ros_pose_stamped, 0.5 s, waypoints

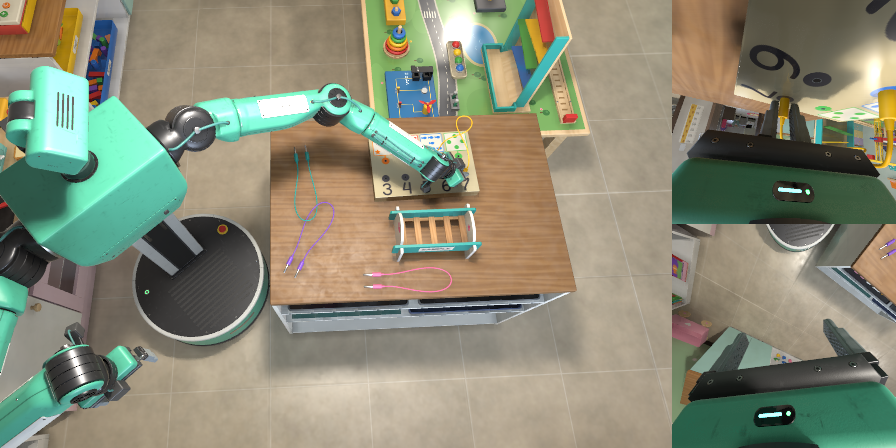R 458 -202 486, 0 0 -100, 0 100 0, 110. L 560 898 63, 25 66 -71, -94 35 0, 16. Base. Camera 770 72 1491, -24 25 -94, 69 72 1
right_pose: {position: {x: 0.4580, y: -0.2023, z: 0.4860}, orientation: {x: 0.000, y: -1.000, z: 0.001, w: 0.001}}
right_gripper: {position: 0.1100}
left_pose: {position: {x: 0.5595, y: 0.8976, z: 0.0626}, orientation: {x: -0.527, y: 0.759, z: 0.218, w: 0.314}}
left_gripper: {position: 0.0163}
base: {forward: 0.0000, left: 0.0000, turn_left: 0.000}

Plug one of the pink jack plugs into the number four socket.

right_pose: {position: {x: 0.4579, y: -0.2026, z: 0.4858}, orientation: {x: 0.000, y: -1.000, z: 0.000, w: 0.000}}
left_pose: {position: {x: 0.5565, y: 0.8883, z: 0.0756}, orientation: {x: -0.528, y: 0.759, z: 0.216, w: 0.314}}
left_gripper: {position: 0.0285}
